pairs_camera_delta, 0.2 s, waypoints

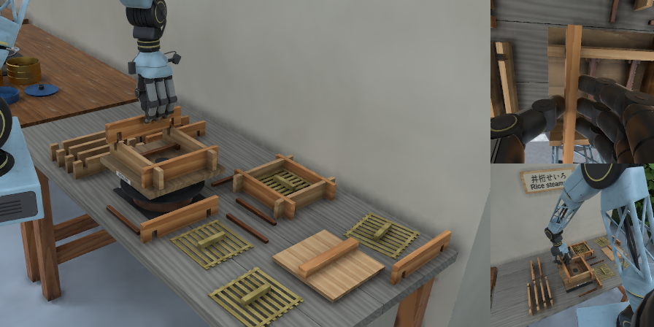R -259 -144 1573, 0 91 40, 67 30 -68, 9, tips 0 -19 176, 30 13 178, 0 13 178, -30 13 178. Base. Camera 847, 6 -88 -46

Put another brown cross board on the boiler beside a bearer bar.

position x=-3 y=+18 z=+7 rotation rx=-0.6 ry=+0.5 rz=-0.4 grip=-9 thumb thumb_x=+0 thumb_y=+14 thumb_z=-6 index index_x=+0 index_y=-8 index_z=-3 middle middle_x=+0 middle_y=-5 middle_z=-2 ring ring_x=+0 ring_y=-8 ring_z=-3 | base forward=+0 left=+0 turn_left=+0.0
